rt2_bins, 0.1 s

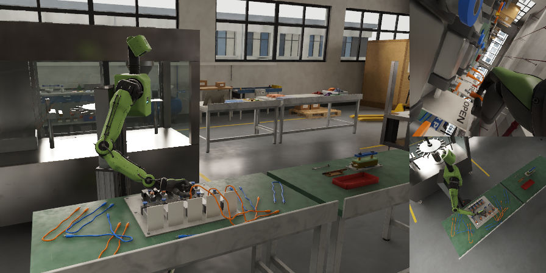R 476 -427 972, 84 -51 -17, 52 86 0, 1, tips 18 35 106, 19 55 107, 6 46 63, -10 44 56. Base. Camera 747 -1870 1629, -14 96 -24, 99 15 1

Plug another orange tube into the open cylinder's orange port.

0 128 128 126 124 126 128 254 128 128 128 128 128 128 128 128 128 128 128 128 128 128 128
